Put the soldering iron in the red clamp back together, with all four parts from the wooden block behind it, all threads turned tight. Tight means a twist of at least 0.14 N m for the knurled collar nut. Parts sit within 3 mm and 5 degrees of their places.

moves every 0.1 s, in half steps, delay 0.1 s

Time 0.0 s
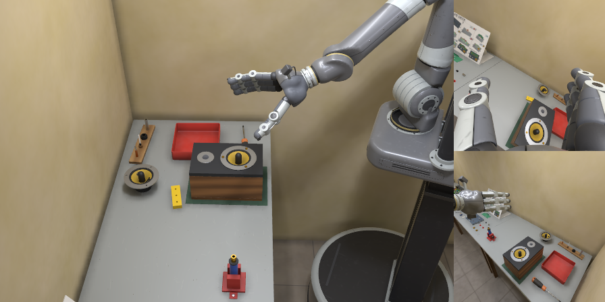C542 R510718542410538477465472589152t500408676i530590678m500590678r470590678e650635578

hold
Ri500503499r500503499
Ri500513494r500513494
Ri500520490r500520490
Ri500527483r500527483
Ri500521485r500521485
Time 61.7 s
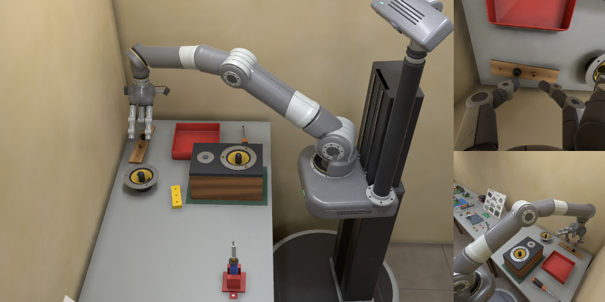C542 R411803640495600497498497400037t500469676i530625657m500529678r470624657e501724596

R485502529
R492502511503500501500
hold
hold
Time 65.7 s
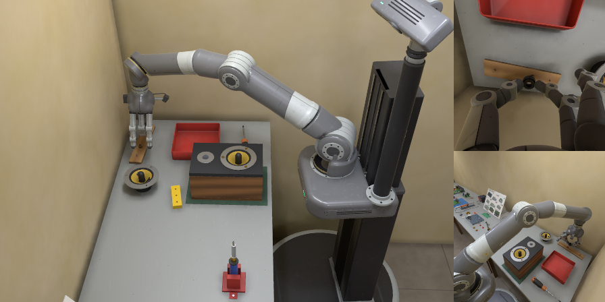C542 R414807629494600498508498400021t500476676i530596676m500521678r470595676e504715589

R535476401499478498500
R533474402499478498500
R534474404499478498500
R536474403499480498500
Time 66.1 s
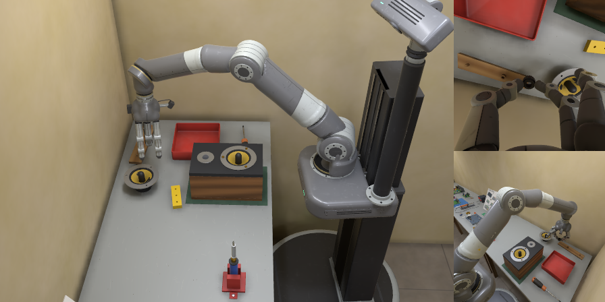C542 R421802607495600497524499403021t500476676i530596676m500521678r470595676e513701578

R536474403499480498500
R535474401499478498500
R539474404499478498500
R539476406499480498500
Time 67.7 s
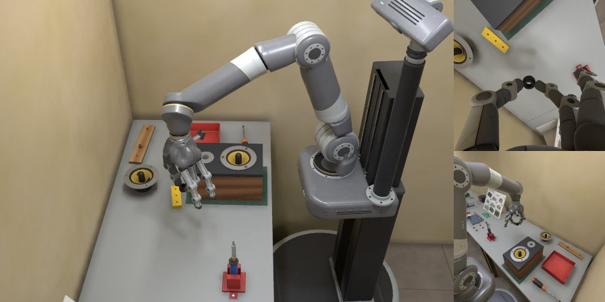C542 R462781525497600495577499436021t500476676i530596676m500520678r470595676e552677558

R559478414499482498500
R560478416499480498500
R561478418499480498500
R562478415499482498500
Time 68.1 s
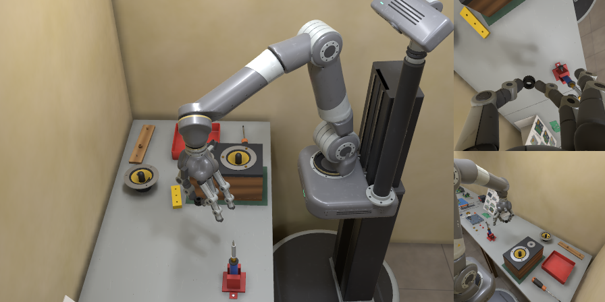C542 R476776507498600495585499448021t500476676i530596676m500521678r470595676e558675556

R559478414499482498500
R560476416500482500500
R561476418500480500500
R561480418499482498500
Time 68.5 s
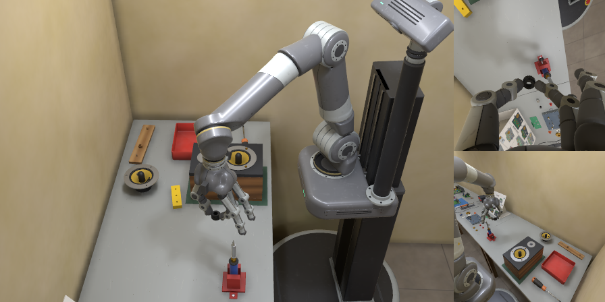C542 R489770488499600495592499461021t500476676i530596676m500521678r470595676e561675553

R550494428499484498500
R538510444498488501500
R523524469498492501500
R509532491t500508497i500499500m500489497
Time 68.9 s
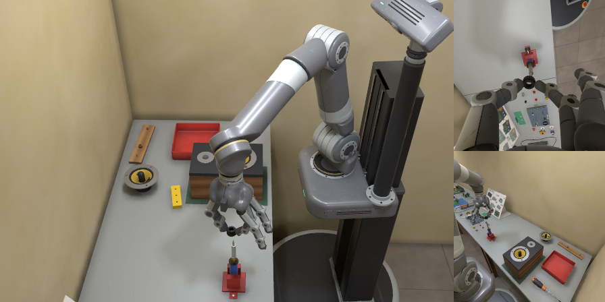C542 R498772475499600495595499470021t500476676i530596676m500521678r470595676e561676550

R499522498
hold
hold
hold
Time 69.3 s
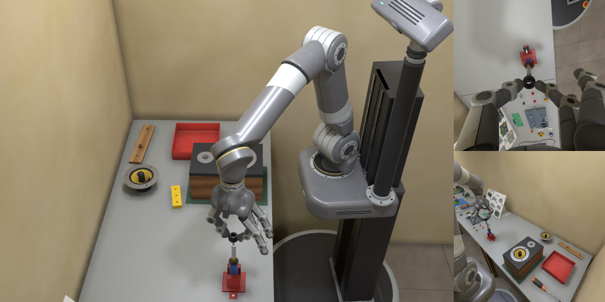C542 R498775475500600495595499470021t500477675i530595676m500521678r470595676e560676550

hold
R501512502
R501524502
R500530500
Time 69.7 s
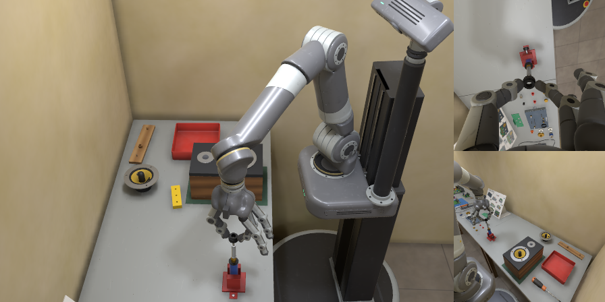C542 R498777475500600495595499470021t500477675i530595676m500521678r470595676e559676549

R500532500
R502530499
R500522500
R500512500
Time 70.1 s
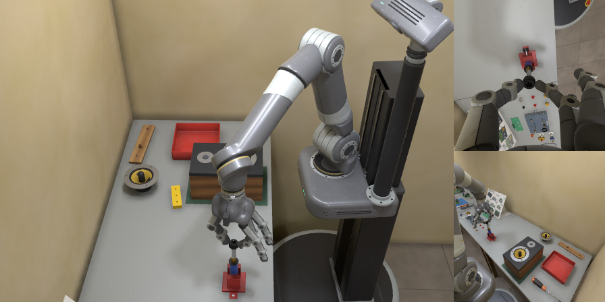C542 R498784475500600495595498470021t500477675i530595676m500521678r470595676e557677548

hold
hold
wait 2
R499502503
R499504503
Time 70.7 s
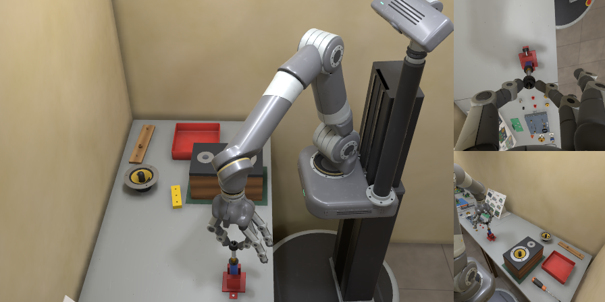C542 R498784475500600494595499470021t500477675i530595676m500521678r470595676e557677548

R500506500
R500506500
R500506500
R500506500
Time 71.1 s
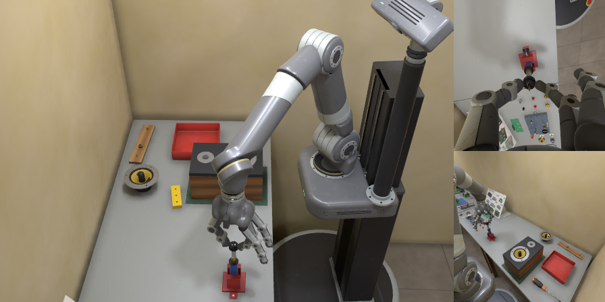C542 R498785475500600494595499470021t500477675i530595676m500521678r470595676e557677548

hold
hold
R500498500
R500494500
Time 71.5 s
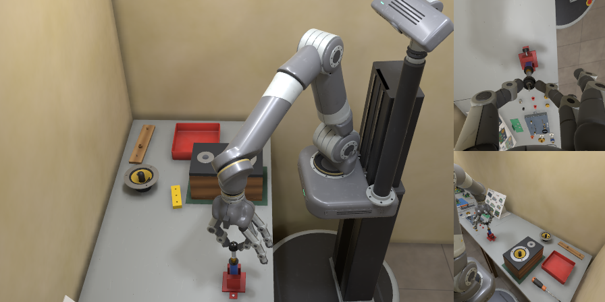C542 R498785475500600494595498470021t500477675i530595676m500521678r470595676e557677548

R500494500
hold
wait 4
R500502500
R500506500
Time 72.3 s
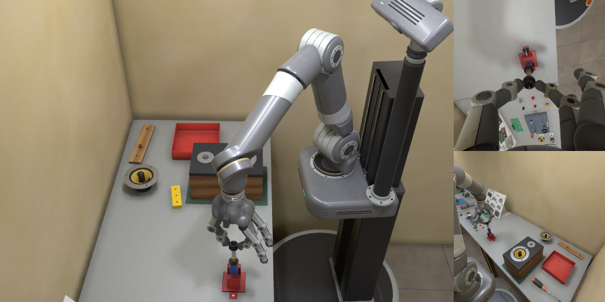C542 R498785475500600494595499470021t500477675i530595676m500521678r470595676e557677548

R500508500
R500506500
hold
hold
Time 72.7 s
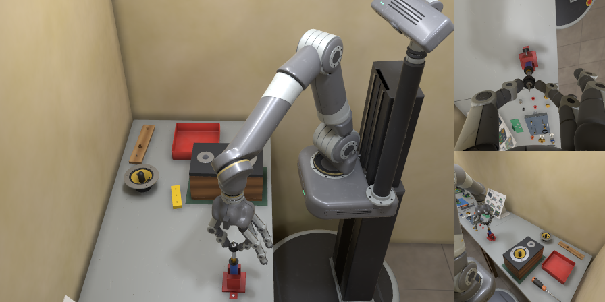C542 R498786475500600494595499470021t500477675i530595676m500521678r470595676e556677548

hold
R500518500
R500534500
R500540500
R501538502
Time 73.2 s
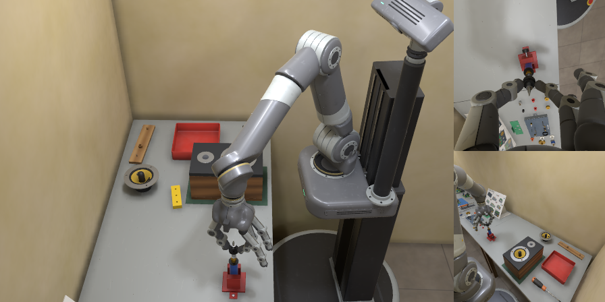C542 R498791475500600495595498470021t500477675i530595676m500521678r470595676e554678546

R501528502
R500518500
R500508500
hold
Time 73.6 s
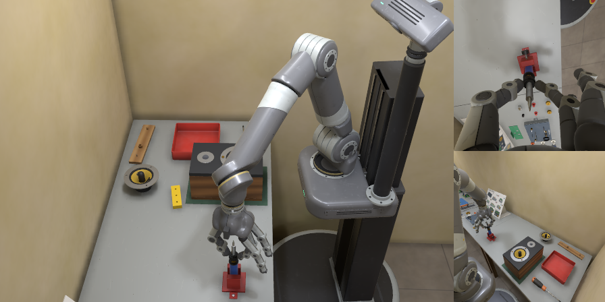C542 R498796475500600494595499470021t500477675i530595676m500521678r470595676e553679545

hold
R500502500500516500500
R501502502500534500500
R501502502500552500500
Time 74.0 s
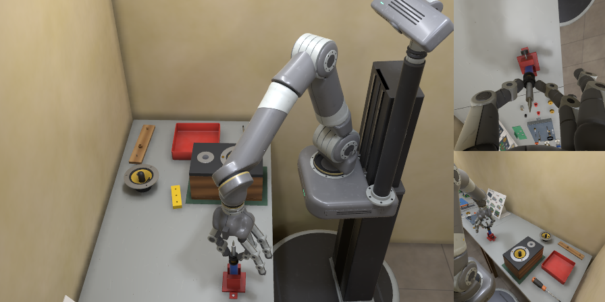C542 R498796475499600494591499459021t500477675i530595676m500521678r470595676e553679545

R500502500500568500500e513498490
R500502500500582500500
R500502500500590500500
R500502500499594498500
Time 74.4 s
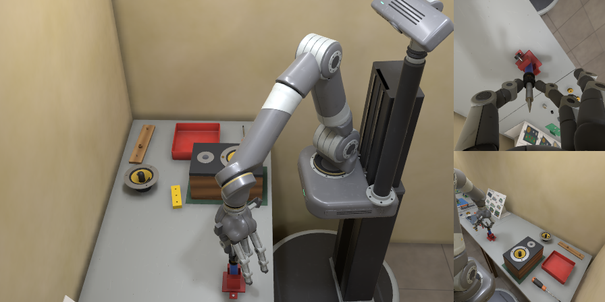C542 R497796475496600496552498415021t500477675i530595676m500521678r470595676e556678543

R500500500500594500500
R500500500500594500500
R500502500500594500500
R500502500500594500500
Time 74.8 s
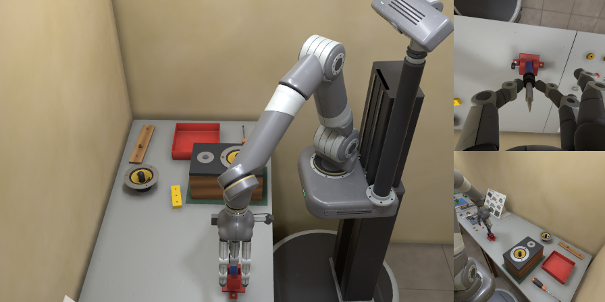C542 R497796475494600499483498401021t500477675i530595676m500521678r470595676e557678541

R500502500500596500500
R500502500500598500500
R500502500500600500500
R500502500500602500500
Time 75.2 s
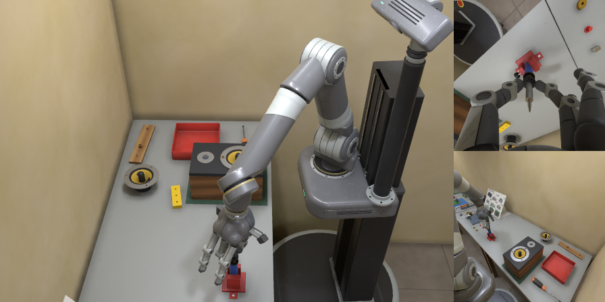C542 R497796475495600503420498440021t500477675i530595676m500521678r470595676e558679538

R500502500500602500500t500507498m500488495e506506480
R500502500500602500500
R500502500500602500500
R498500501500604500500
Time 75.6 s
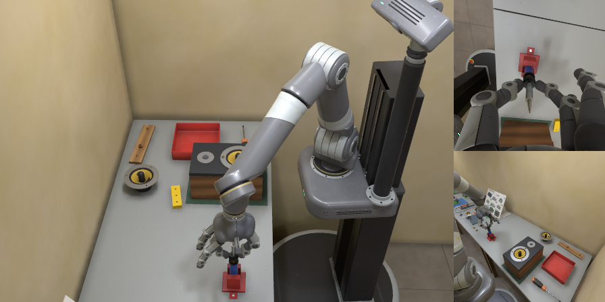C542 R497796475499600506401498514021t500477675i530595676m500521678r470595676e559680534

R500500500500604500500
R500502500500602500500
R500502500500602500500
R500502500500602500500
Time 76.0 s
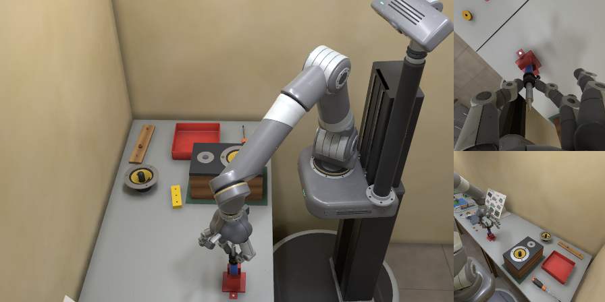C542 R497796475503600505440498580021t500477675i530595676m500521678r470595676e559681531

R500500500500602500500
R501500502500602500500
R501502502500602500500e515500490
R498502501500602500500
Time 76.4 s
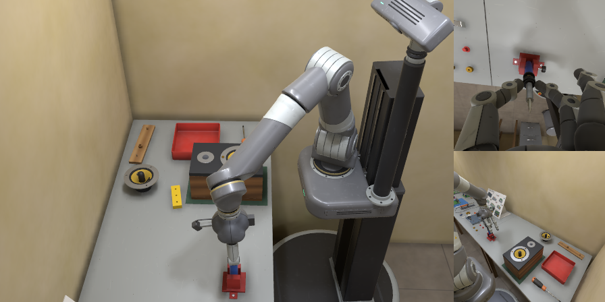C542 R498796475506600501515498599021t500476675i530595676m500521677r470595676e562681529

R500500500500602500500
R501500502500596500500
R501502502501576502500
R500502500501552502500
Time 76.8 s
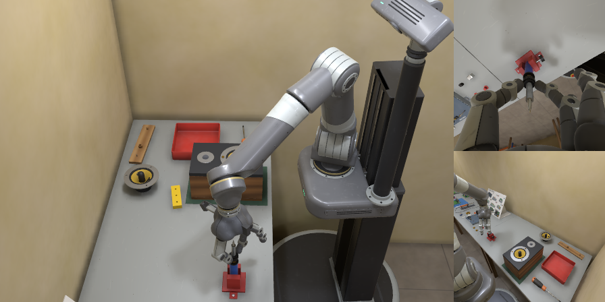C542 R498797475505600497575498566021t500476675i530595676m500521677r470595676e565681529

R500500500500524500500
hold
hold
R501500502504498505500t500504499m500493498
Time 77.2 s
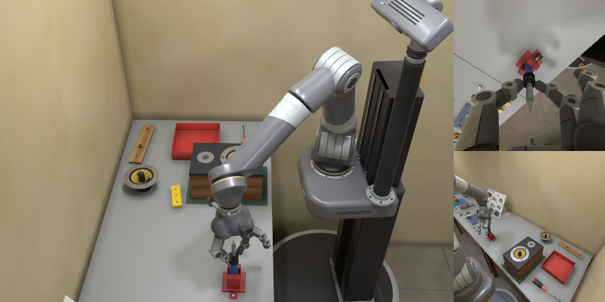C542 R498796475504600496582499558021t500476675i530595676m500521677r470595676e565681529

R501498502507494510500t500501500m500499500
R501498502505482506500t500499500m500501500
R501500502501466502500t500498500m500502500
R498502501500436500500t500497500m500504500
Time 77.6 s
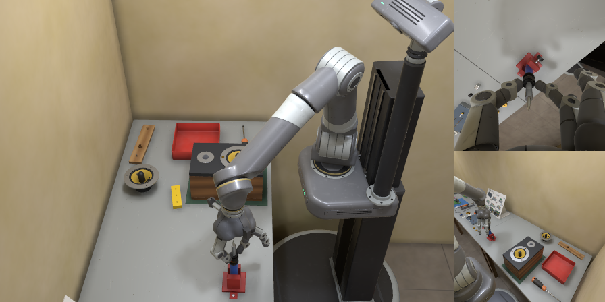C542 R498796475500600500573500569024t500475676i530595676m500522678r470595676e566681529

R500502500500410500500
R500502500500400500500t500498500
R498502501500398500500i500510495r500510495
R500500500500398500500t500499500i500517491m500501500r500519489
